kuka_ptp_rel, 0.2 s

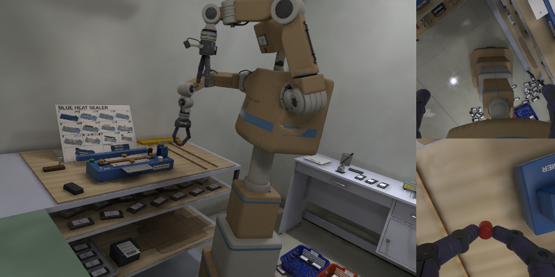R joints 86 65 -107 110 -71 -9 124, 312 -412 138, 1 0 -100, 98 17 1, 12, tips 0 -15 146, 0 14 146. L joints 162 -8 -137 84 -27 76 -73, 341 59 526, 0 0 -100, 0 -100 0, 126, tips 0 75 146, 0 -74 147. Torso joints 656. Base. Camera 579 1134 600, -26 -93 -25, -96 22 15

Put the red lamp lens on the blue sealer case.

R: PTP_REL {A1 4.59, A2 -9.80, A3 -0.98, A4 -5.57, A5 -1.98, A6 4.88, A7 -1.11}
R: GRIP(0.4)
L: PTP_REL {A1 0.28, A2 -0.14, A3 -0.12, A4 -0.52, A5 0.01, A6 0.66, A7 -0.12}
SET_torso({t1 -3.1})
